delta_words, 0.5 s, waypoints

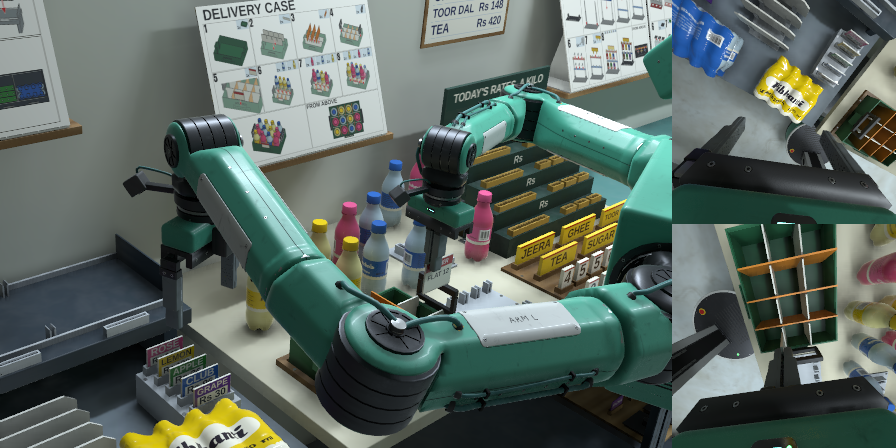R 219 707 1346, 0 100 1, -68 0 74, 2. L -129 592 990, 1 100 0, 46 0 89, 110. Base. Camera 901, 3 43 90, 100 -7 0

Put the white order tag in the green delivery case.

R left 19 down 48 near 115 tipaway 0 close 2 L right 0 B500500500
